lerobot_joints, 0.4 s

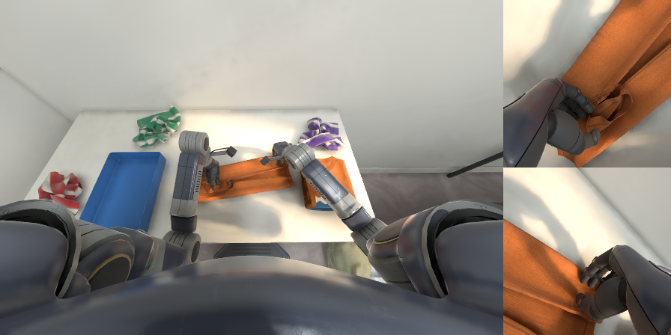R joints 58 26 -92 99 9 -64 30, 473 -113 19, 0 0 -100, 98 18 0, 16, tips 15 31 123, 21 62 125, 4 64 125, -12 59 121, -28 61 109. L joints -15 11 7 101 -2 -111 8, 355 148 36, -59 0 -81, -81 -1 59, 27, tips 15 -26 124, 21 -68 125, 3 -68 125, -13 -69 121, -28 -71 109. Torso joints 618. Base. Head 0 62. Camera 97 0 660, 47 0 -88, 0 -100 0
{"right_j1.pos": 58.3, "right_j2.pos": 26.3, "right_j3.pos": -91.9, "right_j4.pos": 99.2, "right_j5.pos": 8.6, "right_j6.pos": -64.5, "right_j7.pos": 29.9, "right_grip.pos": 17, "right_thumb_x.pos": 15.3, "right_thumb_y.pos": 31.4, "right_thumb_z.pos": 123.3, "right_index_x.pos": 21.0, "right_index_y.pos": 62.3, "right_index_z.pos": 125.2, "right_middle_x.pos": 4.0, "right_middle_y.pos": 63.5, "right_middle_z.pos": 125.1, "right_ring_x.pos": -12.2, "right_ring_y.pos": 58.5, "right_ring_z.pos": 121.3, "right_little_x.pos": -28.0, "right_little_y.pos": 60.8, "right_little_z.pos": 109.2, "left_j1.pos": -15.2, "left_j2.pos": 10.7, "left_j3.pos": 7.1, "left_j4.pos": 101.3, "left_j5.pos": -1.7, "left_j6.pos": -111.0, "left_j7.pos": 8.1, "left_grip.pos": 28, "left_thumb_x.pos": 14.9, "left_thumb_y.pos": -25.7, "left_thumb_z.pos": 124.1, "left_index_x.pos": 20.9, "left_index_y.pos": -68.4, "left_index_z.pos": 125.4, "left_middle_x.pos": 3.4, "left_middle_y.pos": -67.7, "left_middle_z.pos": 125.4, "left_ring_x.pos": -12.5, "left_ring_y.pos": -68.9, "left_ring_z.pos": 121.4, "left_little_x.pos": -27.5, "left_little_y.pos": -71.3, "left_little_z.pos": 109.4, "t1.pos": 618.4, "forward.pos": 0.0, "left.pos": 0.0, "turn_left.pos": 0.0, "pan.pos": -0.1, "tilt.pos": 61.9}

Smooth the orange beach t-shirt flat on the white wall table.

{"right_j1.pos": 58.3, "right_j2.pos": 26.3, "right_j3.pos": -92.0, "right_j4.pos": 99.0, "right_j5.pos": 8.6, "right_j6.pos": -64.4, "right_j7.pos": 29.9, "right_grip.pos": 18, "right_thumb_x.pos": 15.3, "right_thumb_y.pos": 30.6, "right_thumb_z.pos": 124.3, "right_index_x.pos": 21.0, "right_index_y.pos": 63.4, "right_index_z.pos": 125.0, "right_middle_x.pos": 4.0, "right_middle_y.pos": 63.0, "right_middle_z.pos": 125.1, "right_ring_x.pos": -12.2, "right_ring_y.pos": 57.5, "right_ring_z.pos": 121.3, "right_little_x.pos": -27.9, "right_little_y.pos": 60.1, "right_little_z.pos": 109.2, "left_j1.pos": -15.2, "left_j2.pos": 10.2, "left_j3.pos": 7.1, "left_j4.pos": 101.0, "left_j5.pos": -1.6, "left_j6.pos": -110.2, "left_j7.pos": 8.2, "left_grip.pos": 17, "left_thumb_x.pos": 15.0, "left_thumb_y.pos": -30.6, "left_thumb_z.pos": 124.1, "left_index_x.pos": 20.9, "left_index_y.pos": -61.3, "left_index_z.pos": 125.4, "left_middle_x.pos": 4.2, "left_middle_y.pos": -61.5, "left_middle_z.pos": 125.1, "left_ring_x.pos": -12.5, "left_ring_y.pos": -61.9, "left_ring_z.pos": 121.4, "left_little_x.pos": -27.6, "left_little_y.pos": -64.1, "left_little_z.pos": 109.4, "t1.pos": 618.2, "forward.pos": 0.0, "left.pos": -0.1, "turn_left.pos": 0.0, "pan.pos": -0.1, "tilt.pos": 61.9}
